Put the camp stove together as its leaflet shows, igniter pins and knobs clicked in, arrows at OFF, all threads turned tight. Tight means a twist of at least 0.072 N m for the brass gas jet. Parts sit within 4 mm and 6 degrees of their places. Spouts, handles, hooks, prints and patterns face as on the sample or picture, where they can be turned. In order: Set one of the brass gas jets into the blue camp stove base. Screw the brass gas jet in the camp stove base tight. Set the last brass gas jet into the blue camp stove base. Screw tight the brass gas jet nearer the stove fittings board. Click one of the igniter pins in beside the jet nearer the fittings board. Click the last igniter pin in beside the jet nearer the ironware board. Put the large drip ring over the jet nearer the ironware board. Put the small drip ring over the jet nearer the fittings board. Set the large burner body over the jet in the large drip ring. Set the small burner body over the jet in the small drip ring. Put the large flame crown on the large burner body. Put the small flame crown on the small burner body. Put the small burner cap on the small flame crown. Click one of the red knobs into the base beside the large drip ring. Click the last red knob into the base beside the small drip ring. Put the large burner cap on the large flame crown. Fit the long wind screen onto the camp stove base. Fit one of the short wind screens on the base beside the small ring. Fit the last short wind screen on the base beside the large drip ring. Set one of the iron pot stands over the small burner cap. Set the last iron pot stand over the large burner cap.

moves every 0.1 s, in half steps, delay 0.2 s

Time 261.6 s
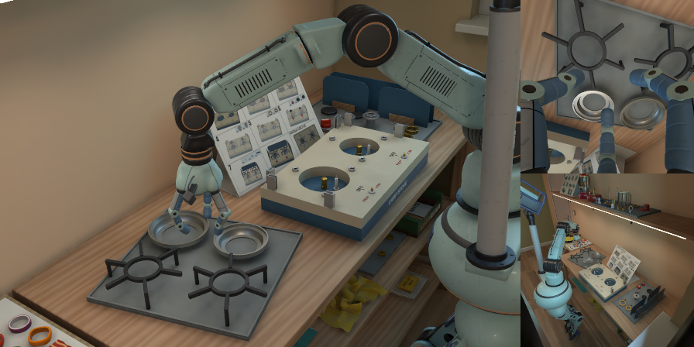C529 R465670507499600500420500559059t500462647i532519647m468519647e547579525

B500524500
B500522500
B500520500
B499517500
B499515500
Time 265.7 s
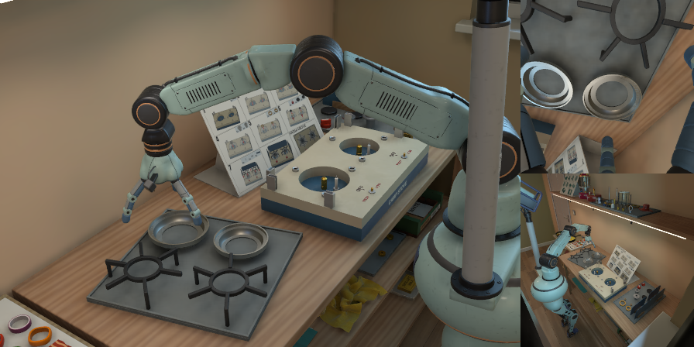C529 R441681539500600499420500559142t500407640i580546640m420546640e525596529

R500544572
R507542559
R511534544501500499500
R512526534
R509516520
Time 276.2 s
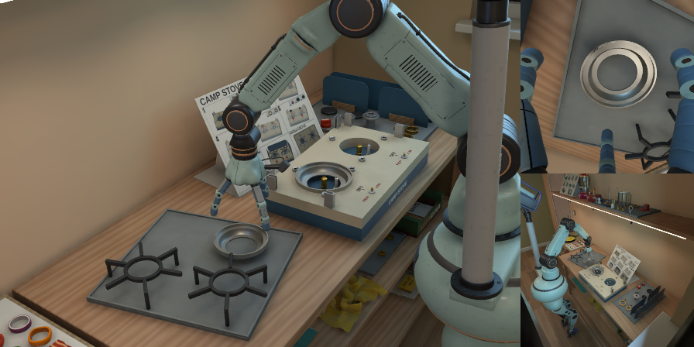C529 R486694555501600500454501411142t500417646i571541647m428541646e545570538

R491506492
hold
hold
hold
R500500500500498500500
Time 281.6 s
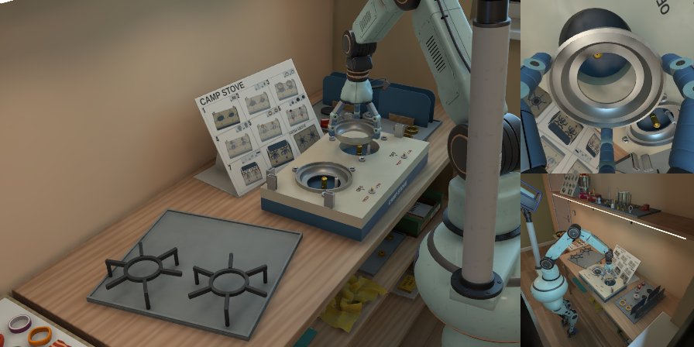C529 R564683644500600500481500402127t500427647i561535647m438535647e584568577

R509506511
Ri486491502m516490502
R500500500
hold
hold
hold
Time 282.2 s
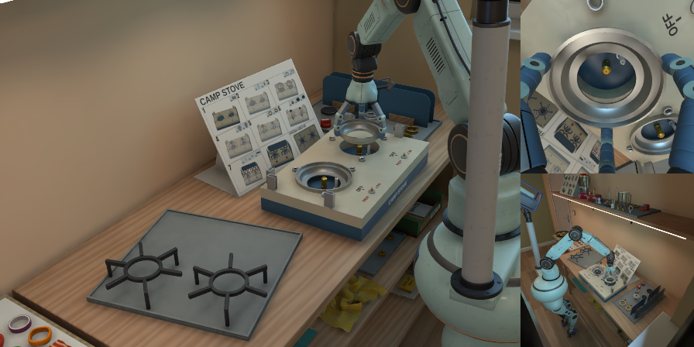C529 R567685648500600500481500402127t500427647i562535647m438535647e585571580

R500516500
R500532500
R500536500
R500532500501500501500
R500528500
R500522500
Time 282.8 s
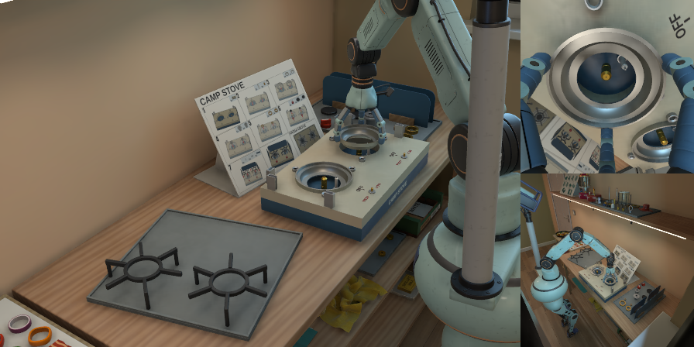C529 R567690648500600500481500402127t500426647i562535647m438535647e585573583

R500516500
R500512500
hold
hold
hold
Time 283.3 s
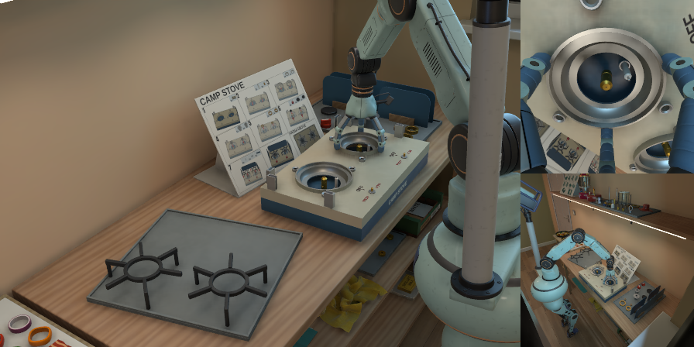C529 R567696648500600501481500402127t500426647i562535647m438535647e584576585

hold
R500500500t500509502i489493502m511492502
Rt500503501i496498501m504497501
Rt500499500i501501500m499501500
Rt500497500i503502500m497502500
Rt500495500i504503500m496503500
Rt500494500i506504500m494504500
Rt500497500m496503500
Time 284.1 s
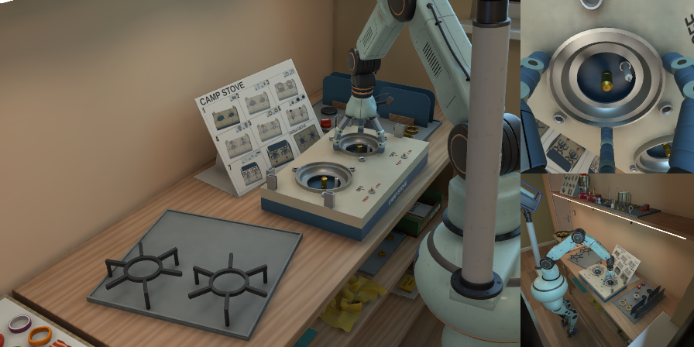C529 R567697648500600501481501402133t500424647i564536647m436536647e584576585

hold
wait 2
R500498500
R500488500
R500478503500502500500t500505500i497498500m504498500
R505464513500518500500
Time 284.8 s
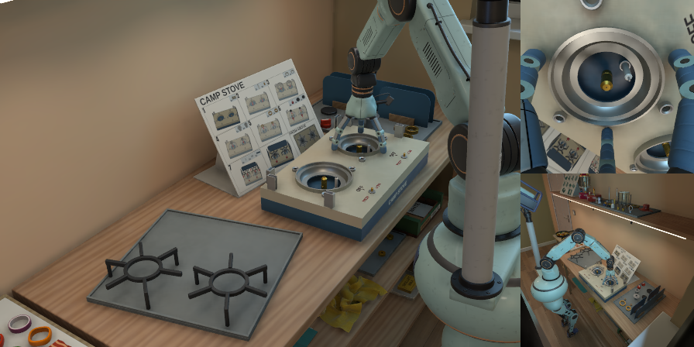C529 R567696648500600501481501402142t500419647i570540647m431540647e584576585

R508454524499538499500i497499499
R509448531499554499500t500500499i501501500m499500500
R511446535500564500500t500503501i496498502m505497502
R511454529500558500500t500501500i498499500m501499500
R508466521500546500500t500502501i495497501m505498501
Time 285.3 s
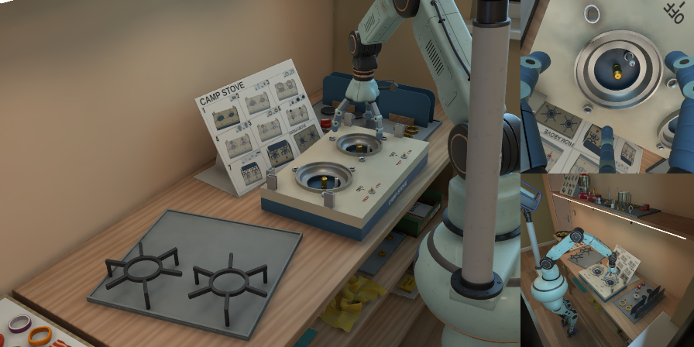C529 R569684654500600500451500413137t500424647i567539647m434538647e586573583

R503478514500526500500t500502499i500500498m501500498
R502488507t500510500i493496499m507496499
Rt500510499i493496499m507495499
R501500501500500500500t500509499i491495499m509494499
R500500500t500506500i491495500m510494500
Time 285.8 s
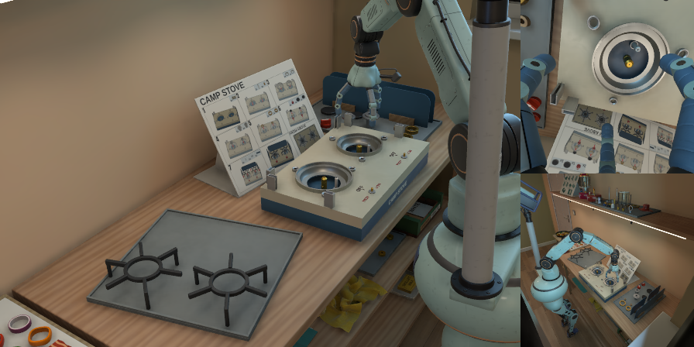C529 R570677659500600501428500430120t500432647i560535647m441534647e587573583

Rt500505500i490494500m511494500
Rt500505500i490494500m511494500
Rt500507500i490494500m511494500 B500499500
Rt500508500i490494500m504498500 B500495500
Rt500508500i496497500m504498500 B500490500
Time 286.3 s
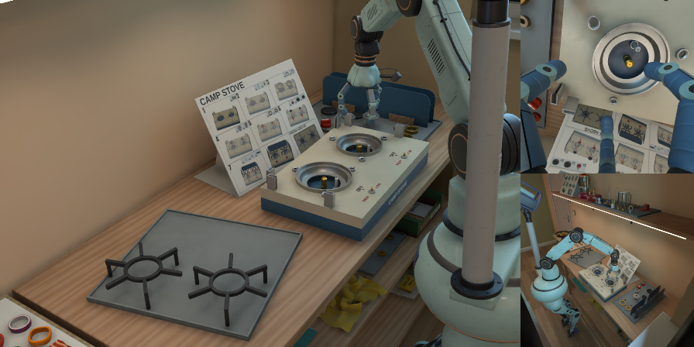C529 R570677659500600500428500430094t500441647i547527647m455526647e587573583

Rt500508500i496498500m503498500 B500485500
Rt500504500i498499500 B500481500
Rt500505500m502499500 B500477500
Rt500502500i497498500m503499500 B500474500
Rt500507499i491495498m509495498 B500471500
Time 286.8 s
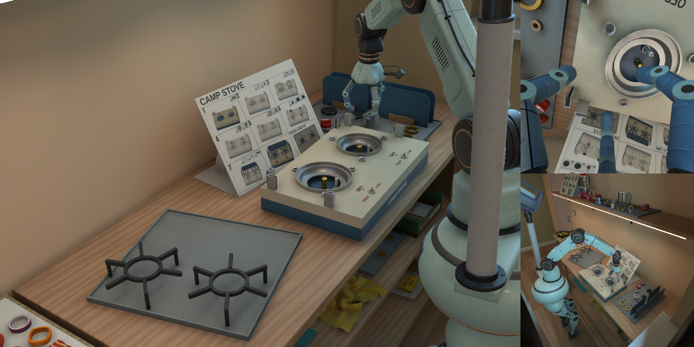C529 R574677665500600501428500430074t500453647i538522647m462522647e591573589

Rt500503499i497498499m503498499 B500468500
Rt500501500i502501500m497501500 B500466500
Rm495503501 B500465500
B500464500
B500463500
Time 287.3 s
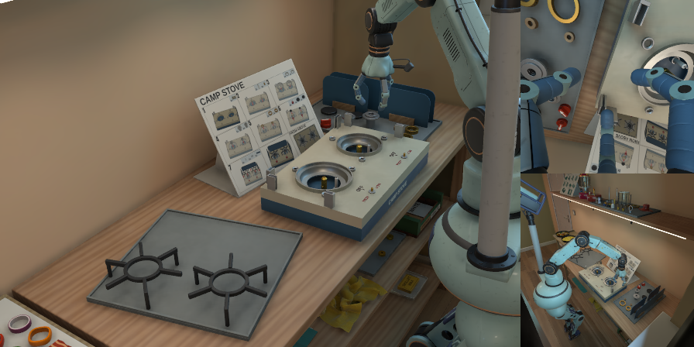C529 R584677679500600500428500430066t500458646i535520646m465520646e600573602

B500463500
B500464500
B500466501
B500468501
B500472500
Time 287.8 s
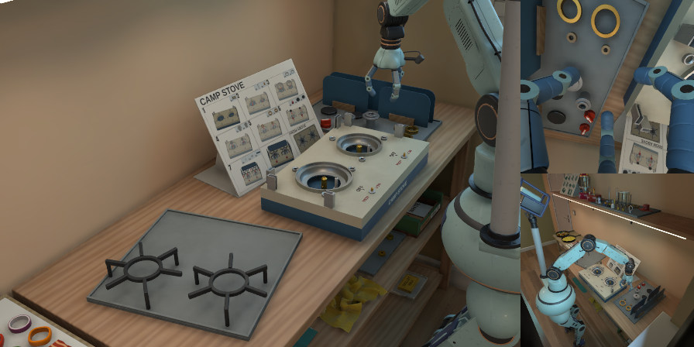C529 R596677695500600500428500430069t500457646i537521646m463521646e612573619

B500475500
B500478500
B500482500
B500487500
B500491500
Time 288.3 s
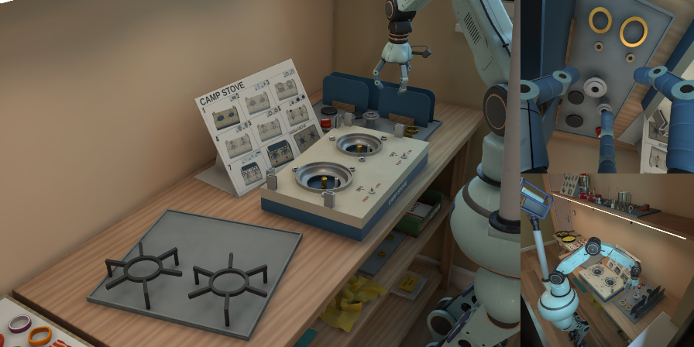C529 R603677707500600500428500430069t500457646i537521646m463521646e620573631

hold
hold
hold
hold
hold
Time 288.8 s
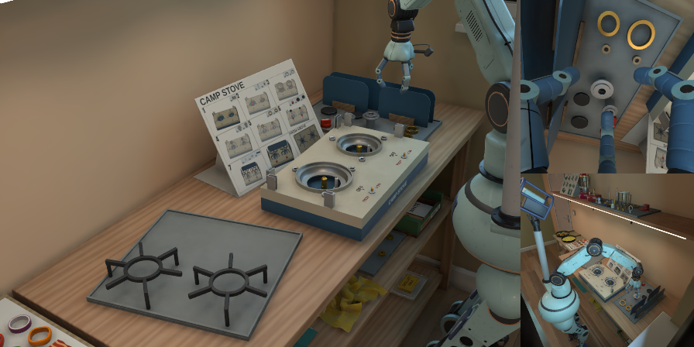C529 R605677710500600500428500430069t500457646i537521646m463521646e623573635

R500496500
R500490500
R499486501
R496484502
R490482504
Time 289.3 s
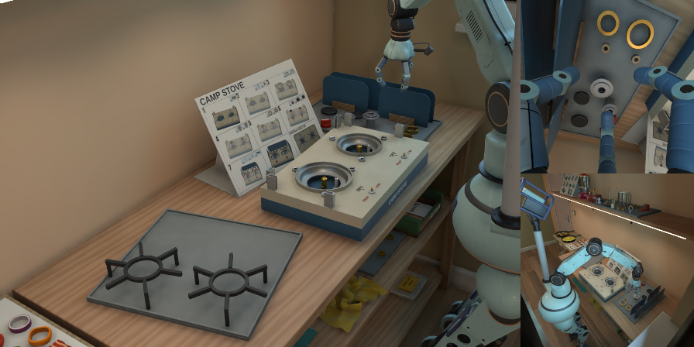C529 R605676710500600500428500430069t500457646i537521646m463521646e623573634

R485484507
R478494512
R472506515
R468516516
R466522518
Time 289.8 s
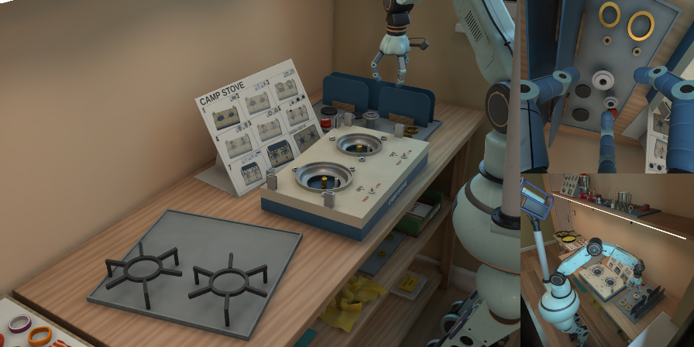C529 R601673712500600501428500430069t500457646i537521646m463521646e622573634

R468530516
R466534515500504500500
R471534513500522500500
R473534513501544501500
R479534510501558501500
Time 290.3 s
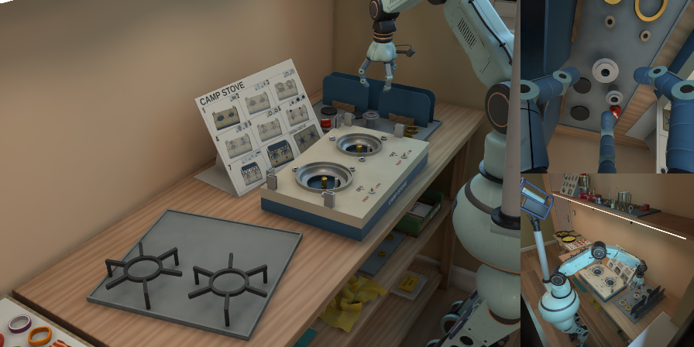C529 R592680716501600500426500433069t500457646i537521646m463521646e617581639

R487532507500564500500
R493528504500564500500
R496526502500556500500
R497522500500536500500
R499516501500514500500
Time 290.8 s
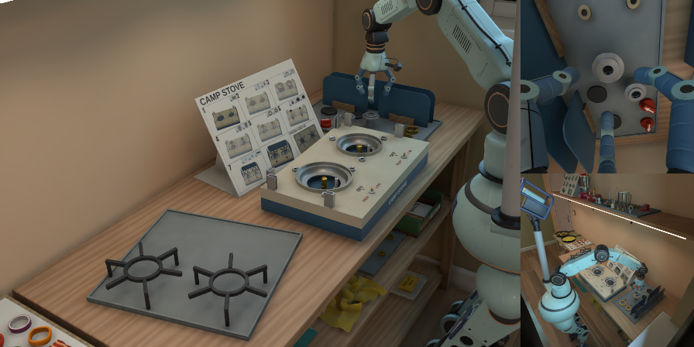C529 R588688718500600500403500477069t500457646i537521646m463521646e614589643

R499512501
R500510500
R500506500
hold
R500502500
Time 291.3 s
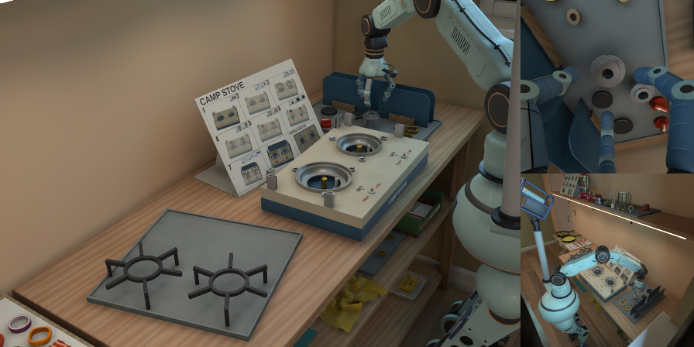C529 R588693718501600500400501493069t500457646i537521646m463521646e613591644

hold
R500500500
hold
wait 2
R500512500
R500528500501500501500
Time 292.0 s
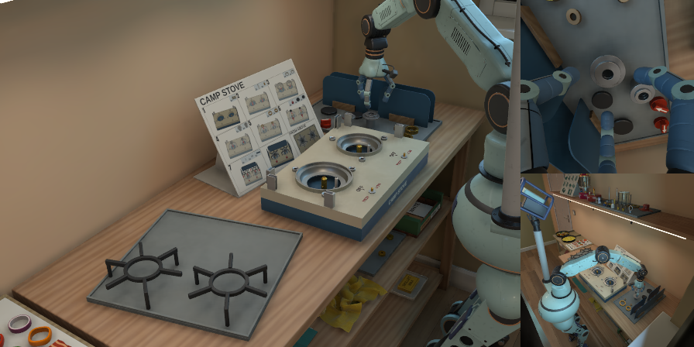C529 R588693718500600500400500493069t500457646i537521646m463521646e613591645

R500542500
R500548500
R499542499499500501500
R497534500t500505500i496498500m504497500
R500524500
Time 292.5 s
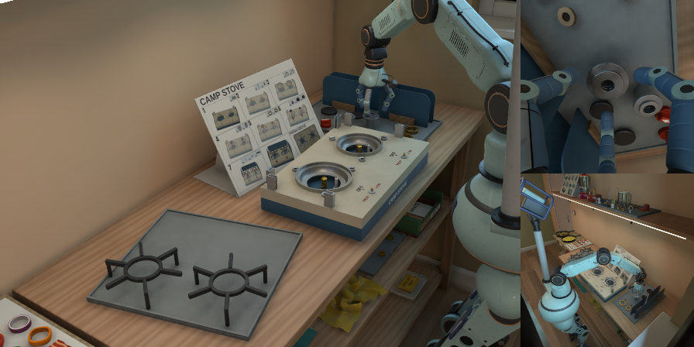C529 R588701718500600500400500493069t500457646i537521646m463521646e612595646

R500514500t500505500i496498500m504498500
Rt500505500i496498500m504498500
Rt500505500i496498500m504498500
Rt500505500i496497500m504498500
Rt500505500i496497500m504498500
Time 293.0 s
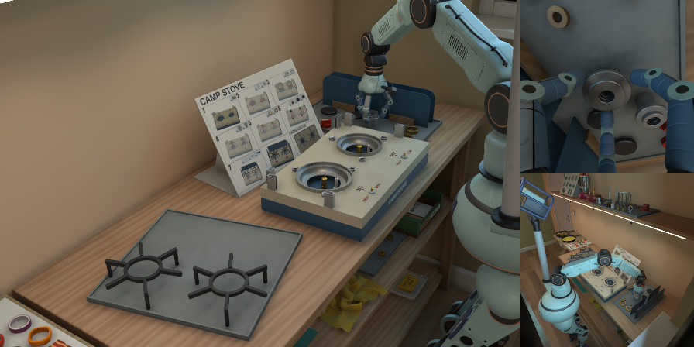C529 R587707718499600500400499493059t500463646i532519646m467519647e612599648

Rt500499500i496497500m500499500
Rt500504499i495497499m505497499
Rt500508498i490495497m510494497
Rt500513496i487493495m515492495
R500498500
R500488500i487492495
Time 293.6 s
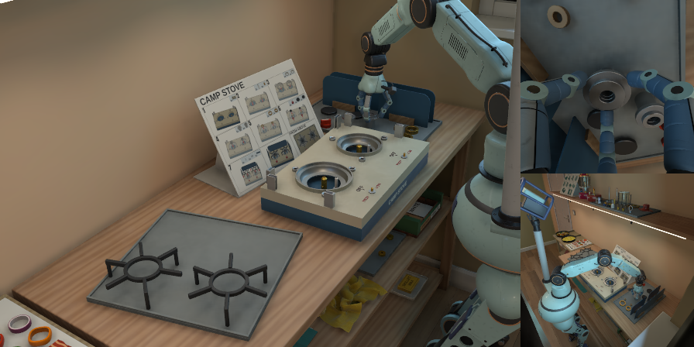C529 R587707718499600500400499493051t500467647i528517647m470517647e612599648

R501476499t500510497
R501462490
R500450477
R496442458
R496438441
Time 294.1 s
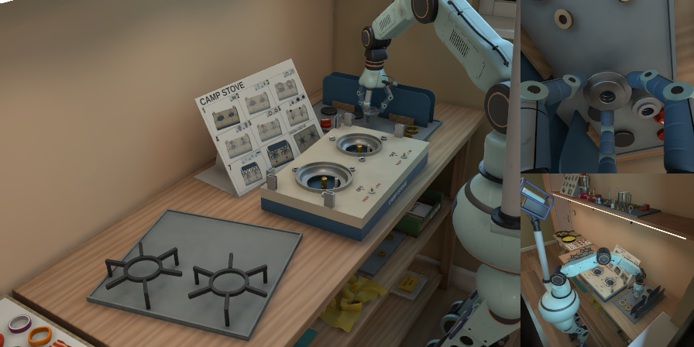C529 R587702717499600500400499493050t500468646i528517646m471517647e612595646

R493440427
R491444417499502499500
R488448414
R485452411
R483456411
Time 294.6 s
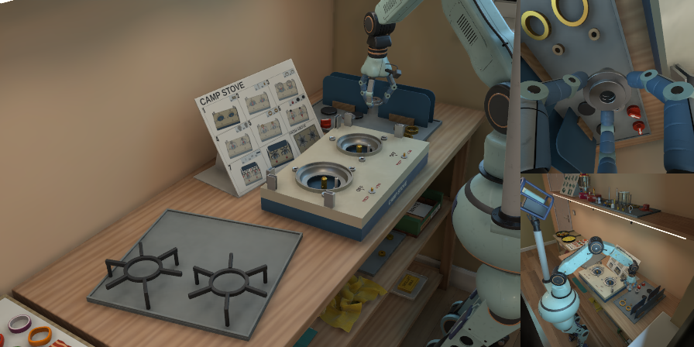C529 R586685698500600501400500494050t500468646i528517646m471517647e613575633

R478458410
R471462409499502501500
R466466409
R460472409499502499500
R454478412
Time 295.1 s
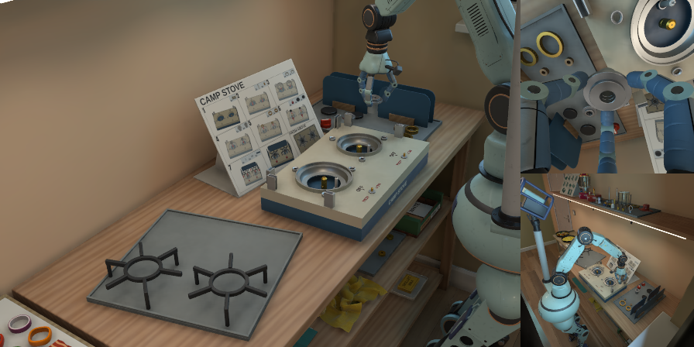C529 R580673673499600501400499495050t500468646i528517646m471517647e614559614

R447484416
R443490418
R442498416499502501500
R440504418
R443512418
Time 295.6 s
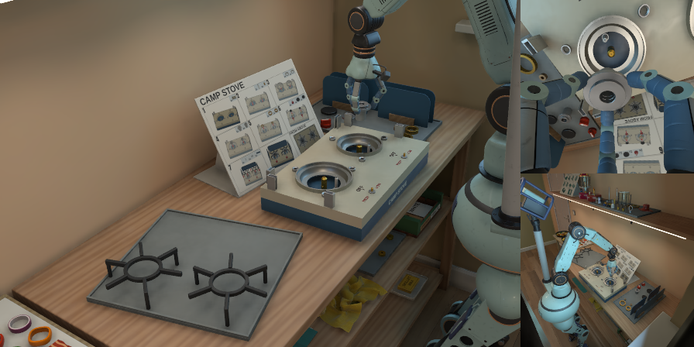C529 R566669649500600501400500496050t500468646i528517646m471517647e613552599

R443516418
R445520419497502500500
R446524418
R449528418
R452528420
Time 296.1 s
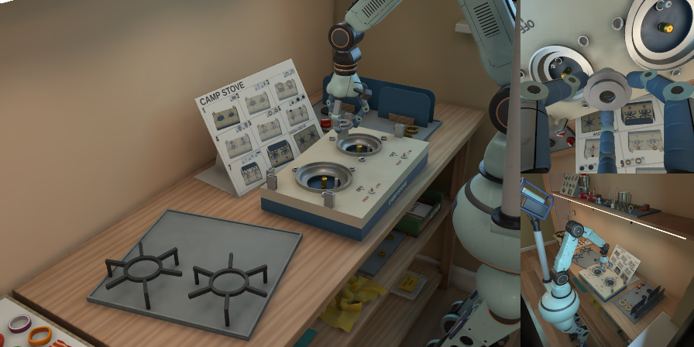C529 R551673626500600500400500497050t500468646i528517646m471517647e607552592

R456528427
R463528440499502501500
R472524454
R481520468
R490514482m514491495
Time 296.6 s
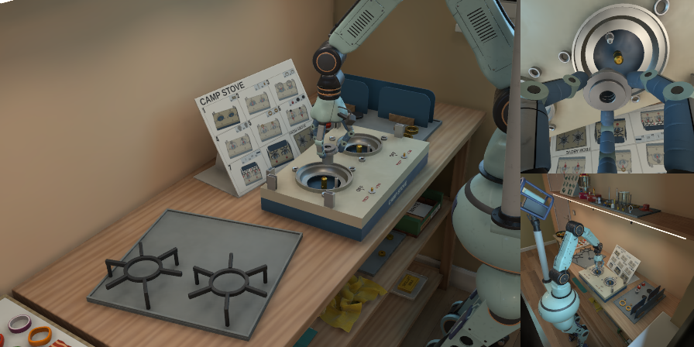C529 R539681606500600500400500498050t500468646i528517646m471517647e598556587

R496510490
hold
hold
hold
hold
R500500500
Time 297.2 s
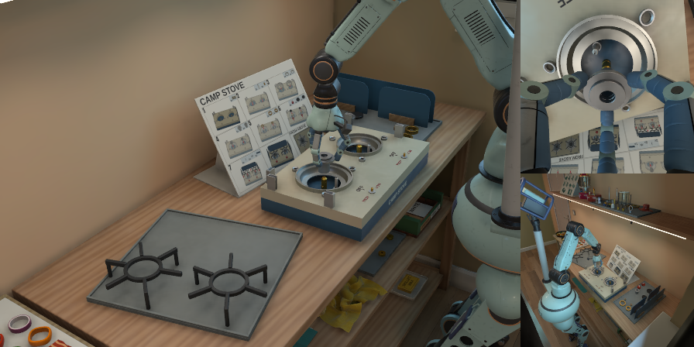C529 R537684603500600500400500498050t500468646i528517646m471517647e595557586

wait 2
R500514500
R503528500
R503536500500500503500
R500536500
R500530500500500500500
R500522500
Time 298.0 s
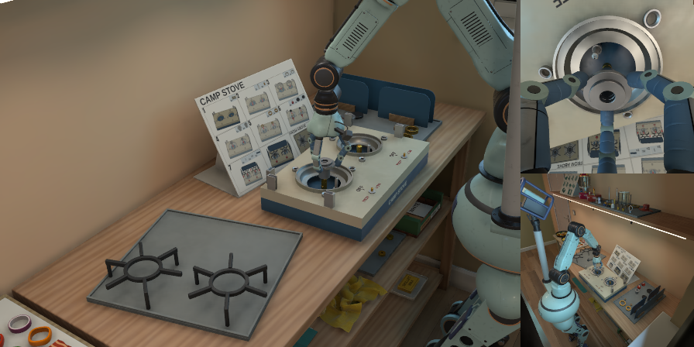C529 R537689603499600500400499498050t500468646i528517646m471517647e592559587

R500518500
R500518500
R500516500
R500512500
hold
